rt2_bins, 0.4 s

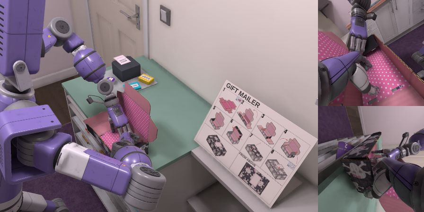R 443 -82 846, 74 2 -67, -2 100 0, 45, tips 15 17 124, 20 80 125, 4 75 125, -12 76 122. L 421 52 817, -4 0 -100, -5 100 0, 64, tips 15 -10 124, 21 -91 126, 4 -87 124, -13 -92 121. Base. Camera -14 -875 1817, 45 63 -64, 82 -57 1

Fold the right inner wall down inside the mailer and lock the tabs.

0 127 124 119 128 128 128 138 128 125 128 129 129 128 128 122 128 128 122 128 128 128 128 128 128 128 61 128 128 128 128 128 128 128 128 128 128 128 128 128 128 128
